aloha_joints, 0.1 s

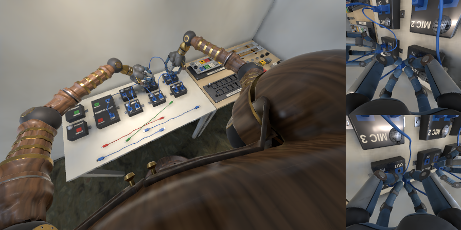R joints 61 68 -84 84 89 -75 -21, 769 -346 100, 16 44 -88, 73 54 41, 16, tips 0 -17 176, 20 -4 177, -3 18 177, -14 0 175. L joints 18 69 -89 75 95 -48 6, 768 -185 99, 6 -68 -73, -74 46 -49, 19, tips 0 19 176, 20 3 177, -2 -20 177, -16 0 175. Torso joints 334. Base. Camera 96 -32 759, 42 -21 -88, -46 -89 0
[0.320, 1.212, -1.556, 1.307, 1.664, -0.845, 0.101, 0.10, 0.000, 0.019, 0.176, 0.020, 0.003, 0.177, -0.002, -0.020, 0.177, -0.016, 0.000, 0.175, 1.061, 1.185, -1.468, 1.465, 1.551, -1.301, -0.365, 0.08, 0.000, -0.017, 0.176, 0.020, -0.004, 0.177, -0.003, 0.018, 0.177, -0.014, 0.000, 0.175, 0.334, 0.000, 0.000, 0.000]

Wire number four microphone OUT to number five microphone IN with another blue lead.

[0.318, 1.208, -1.552, 1.300, 1.669, -0.848, 0.083, 0.02, 0.000, 0.019, 0.176, 0.016, 0.000, 0.175, 0.000, -0.016, 0.176, -0.016, 0.000, 0.175, 1.055, 1.184, -1.467, 1.453, 1.557, -1.307, -0.378, 0.01, 0.000, -0.018, 0.176, 0.014, 0.000, 0.175, 0.000, 0.014, 0.175, -0.014, 0.000, 0.176, 0.333, 0.000, 0.000, 0.000]
